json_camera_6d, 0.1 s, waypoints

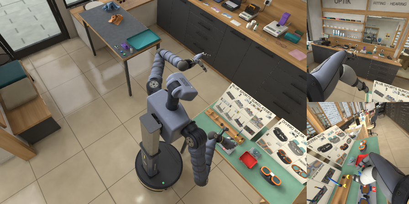R 626 301 1458, 68 -5 73, 54 71 -45, 9, tips 15 30 125, 15 64 125, 6 44 74, -10 40 66, -21 39 60. L 387 -280 1356, 81 31 49, -24 95 -20, 96, tips 15 12 123, 21 -106 124, 4 -106 125, -13 -107 122, -28 -104 102. Base. Camera 2372, 1 -55 -83
{"right": {"position": [0.626, 0.301, 1.458], "rotation": [0.497, -0.699, -0.514, 0.539, 0.713, -0.449], "gripper": 0.009, "thumb": [0.015, 0.030, 0.125], "index": [0.015, 0.064, 0.125], "middle": [0.006, 0.044, 0.074], "ring": [-0.010, 0.040, 0.066], "little": [-0.021, 0.039, 0.060]}, "left": {"position": [0.387, -0.280, 1.356], "rotation": [0.530, -0.047, -0.847, -0.241, 0.949, -0.203], "gripper": 0.096, "thumb": [0.015, 0.012, 0.123], "index": [0.021, -0.106, 0.124], "middle": [0.004, -0.106, 0.125], "ring": [-0.013, -0.107, 0.122], "little": [-0.028, -0.104, 0.102]}, "base": [0.000, 0.000, 0.000]}

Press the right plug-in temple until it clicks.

{"right": {"position": [0.621, 0.295, 1.461], "rotation": [0.490, -0.707, -0.510, 0.544, 0.705, -0.455], "gripper": 0.010, "thumb": [0.015, 0.029, 0.125], "index": [0.015, 0.063, 0.125], "middle": [0.006, 0.043, 0.074], "ring": [-0.010, 0.041, 0.066], "little": [-0.021, 0.039, 0.060]}, "left": {"position": [0.387, -0.280, 1.356], "rotation": [0.530, -0.047, -0.847, -0.240, 0.949, -0.204], "gripper": 0.096, "thumb": [0.015, 0.012, 0.123], "index": [0.021, -0.106, 0.124], "middle": [0.004, -0.106, 0.125], "ring": [-0.013, -0.107, 0.122], "little": [-0.028, -0.104, 0.102]}, "base": [0.000, 0.000, 0.000]}
